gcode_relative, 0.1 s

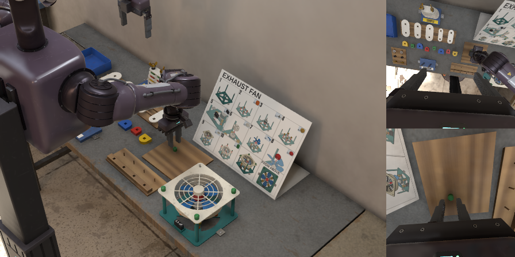R 506 -54 53, 0 0 -100, -100 8 0, 26. L 510 116 467, 0 0 -100, 0 -100 0, 110. Base. Camera -576 -1173 1452, 55 52 -65, 68 -73 -1

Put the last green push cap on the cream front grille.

G4 P0
